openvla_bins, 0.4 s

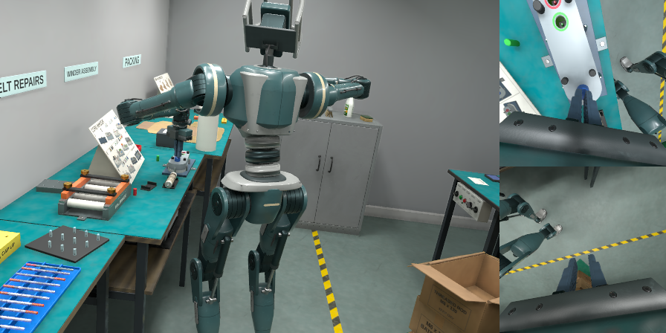R 172 -194 2016, -12 95 30, 9 -29 95, 22. L -321 -57 1913, -12 95 30, 84 26 -47, 6. Base. Camera 644, 12 -95 -30

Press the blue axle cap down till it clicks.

128 128 128 128 128 128 51 127 137 130 128 128 128 18 128 128 128
